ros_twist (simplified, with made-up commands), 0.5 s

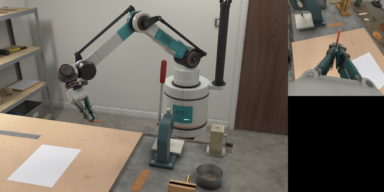R 699 -343 188, 37 64 -68, 87 -50 0, 7. Camera 1811 274 837, -87 -28 -40, -29 96 -2

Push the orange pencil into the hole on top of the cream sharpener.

twist: {linear: {x: -0.085, y: 0.166, z: 0.240}, angular: {x: 0.85, y: -0.30, z: -0.59}}
gripper: {position: 0.000}
